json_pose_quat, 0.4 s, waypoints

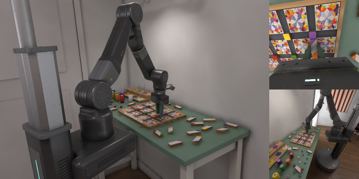R 504 -16 33, 2 7 -100, -28 -96 -7, 21. Base. Camera -456 -707 478, 72 65 -24, 66 -75 -6
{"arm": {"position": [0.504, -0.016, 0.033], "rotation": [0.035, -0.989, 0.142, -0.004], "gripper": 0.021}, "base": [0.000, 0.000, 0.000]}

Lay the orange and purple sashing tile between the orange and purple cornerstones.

{"arm": {"position": [0.504, -0.014, 0.031], "rotation": [0.000, -0.990, 0.142, 0.002], "gripper": 0.000}, "base": [0.000, 0.000, -0.001]}
